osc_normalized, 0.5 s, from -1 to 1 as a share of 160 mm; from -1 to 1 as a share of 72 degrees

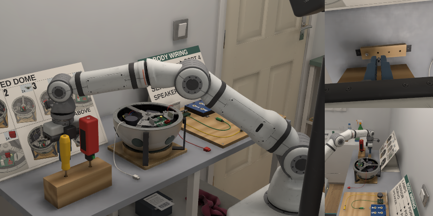R 557 493 75, 0 0 -100, -1 -100 0, 8. Base. Camera -587 1224 795, 65 -65 -38, -70 -72 3

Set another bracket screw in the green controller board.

[-0.019, -0.387, 0.540, 0.003, -0.003, -0.110, 1.00, 0.000, 0.000, 0.000]
